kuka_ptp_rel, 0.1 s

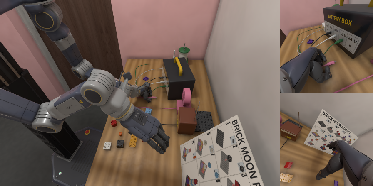R joints -29 45 16 81 -20 -87 8, 601 -56 236, 0 0 -100, 100 0 0, 96, tips 15 -12 123, 21 106 124, 4 106 125, -13 107 122, -28 104 102. L joints 31 12 -45 74 -38 -78 133, 497 314 -1, 49 10 -87, 21 -98 0, 9, tips 18 -30 107, 18 -64 108, 6 -43 74, -10 -40 66, -21 -39 60. Torso joints 629. Base. Camera 689 -281 693, -28 64 -72, 94 34 -7

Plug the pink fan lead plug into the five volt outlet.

R: PTP_REL {A1 0.01, A2 0.05, A3 0.00, A4 -0.13, A5 -0.01, A6 0.05, A7 0.02}
L: PTP_REL {A1 -0.12, A2 0.16, A3 0.00, A4 -0.30, A5 0.11, A6 0.08, A7 0.16}
L: GRIP(9.1)
